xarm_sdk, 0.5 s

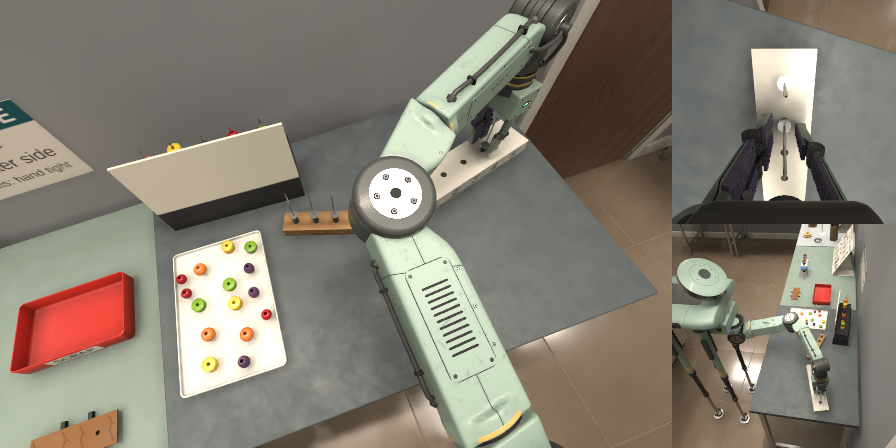R 753 -286 932, 0 0 -100, -97 -23 0, 28. Base. Camera 382 125 1486, 48 -8 -88, -34 -94 -10
arm.set_servo_cartesian([753.0, -286.0, 932.1, 180.0, 0.0, -76.9])
arm.set_gripper_position(200)
base.move(0.0, 0.0, 0.0)

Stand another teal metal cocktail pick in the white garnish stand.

arm.set_servo_cartesian([743.3, -186.1, 968.3, 180.0, 0.3, -85.9])
base.move(-0.1, 0.1, 0.0)
